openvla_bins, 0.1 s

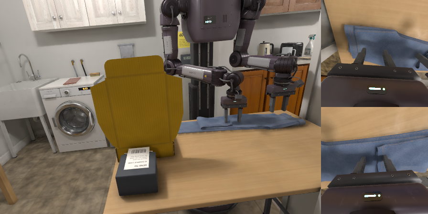R 362 65 901, 9 93 35, -99 5 11, 52. L 569 9 869, 8 93 35, -99 11 -5, 50. Base. Camera 436, -8 -93 -35

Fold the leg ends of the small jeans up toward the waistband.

132 127 127 128 128 128 121 128 128 128 128 128 128 116 128 128 128
